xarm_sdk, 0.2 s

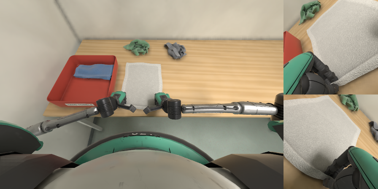R 323 -95 819, 0 0 -100, 99 14 0, 2, tips 15 35 126, 21 52 126, 4 53 126, -13 47 122, -27 49 109. L 332 111 820, 1 0 -100, -99 14 -1, 1, tips 15 -35 125, 22 -51 126, 4 -51 125, -12 -47 122, -28 -49 110. Base. Head 0 57. Camera 93 0 1355, 49 0 -87, 0 -100 0
right.set_servo_cartesian([323.2, -94.6, 819.4, -179.8, -0.1, 97.9])
right.set_gripper_position(21)
right.move_thumb(14.9, 35.0, 125.6)
right.move_index(20.6, 52.2, 126.2)
right.move_middle(3.5, 52.7, 125.5)
right.move_ring(-12.9, 47.4, 121.8)
right.move_little(-27.1, 48.8, 108.7)
left.set_servo_cartesian([332.5, 110.7, 820.5, -179.4, 0.0, -97.8])
left.set_gripper_position(5)
left.move_thumb(15.3, -35.1, 125.4)
left.move_index(22.0, -50.6, 125.8)
left.move_middle(3.8, -50.6, 125.3)
left.move_ring(-12.4, -47.1, 121.7)
left.move_little(-27.6, -49.2, 109.5)
base.move(0.0, 0.0, 0.0)
head.move(0.0, 57.2)

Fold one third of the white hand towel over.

right.set_servo_cartesian([329.6, -95.1, 831.7, -179.8, 0.0, 97.9])
right.set_gripper_position(0)
right.move_thumb(16.0, 51.3, 120.6)
right.move_index(20.3, 42.9, 123.0)
right.move_middle(3.9, 49.8, 124.2)
right.move_ring(-12.5, 47.7, 121.5)
right.move_little(-27.5, 49.2, 108.7)
left.set_servo_cartesian([337.8, 110.7, 832.6, -179.4, 0.1, -97.9])
left.set_gripper_position(0)
left.move_thumb(16.0, -52.2, 119.6)
left.move_index(20.7, -42.6, 123.0)
left.move_middle(4.1, -47.3, 123.7)
left.move_ring(-12.4, -47.3, 121.7)
left.move_little(-27.7, -49.5, 109.5)
base.move(-0.1, -0.1, 0.0)
